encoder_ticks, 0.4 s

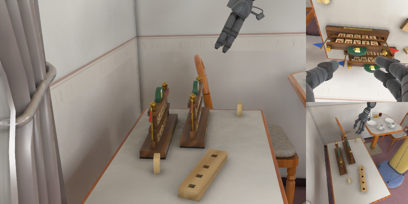R joints 94 81 -103 138 -74 -33 71, 570 -469 337, 44 -13 -89, 29 96 1, 75, tips 0 -50 177, 15 48 178, -15 48 178. Torso joints 867. Base. Camera 978 855 541, -10 -95 -29, -99 12 -5
3115,2968,872,3623,1204,1669,2854,75,0,-50,177,15,48,178,-15,48,178,867,0,0,2048

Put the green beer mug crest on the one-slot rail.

3167,2963,811,3625,1210,1667,2866,75,0,-50,177,15,48,178,-15,48,179,863,0,0,2048
